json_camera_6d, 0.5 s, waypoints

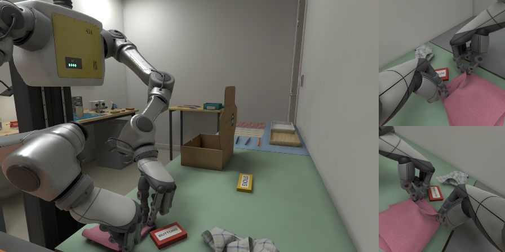R -129 239 455, 1 90 44, 100 2 -6, 0, tips 17 42 133, 18 57 134, 7 48 68, -11 46 60. L -97 227 535, -16 99 -2, -80 -12 59, 0, tips 17 -39 134, 18 -55 135, 7 -47 75, -11 -43 67. Base. Camera 344, 0 -98 -19
{"right": {"position": [-0.129, 0.239, 0.455], "rotation": [0.057, -0.435, 0.899, 0.998, 0.016, -0.056], "gripper": 0.000, "thumb": [0.017, 0.042, 0.133], "index": [0.018, 0.057, 0.134], "middle": [0.007, 0.048, 0.068], "ring": [-0.011, 0.046, 0.060]}, "left": {"position": [-0.097, 0.227, 0.535], "rotation": [-0.581, -0.111, -0.806, -0.798, -0.118, 0.591], "gripper": 0.000, "thumb": [0.017, -0.039, 0.134], "index": [0.018, -0.055, 0.135], "middle": [0.007, -0.047, 0.075], "ring": [-0.011, -0.043, 0.067]}, "base": [0.000, 0.000, 0.000]}

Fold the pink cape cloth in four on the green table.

{"right": {"position": [-0.144, 0.217, 0.456], "rotation": [0.055, -0.435, 0.899, 0.998, 0.017, -0.053], "gripper": 0.000, "thumb": [0.022, 0.081, 0.110], "index": [0.026, 0.020, 0.111], "middle": [0.007, 0.048, 0.068], "ring": [-0.011, 0.046, 0.061]}, "left": {"position": [-0.113, 0.197, 0.539], "rotation": [-0.589, -0.110, -0.800, -0.792, -0.118, 0.599], "gripper": 0.000, "thumb": [0.023, -0.085, 0.109], "index": [0.028, -0.013, 0.106], "middle": [0.007, -0.047, 0.069], "ring": [-0.011, -0.045, 0.061]}, "base": [0.000, 0.000, 0.000]}
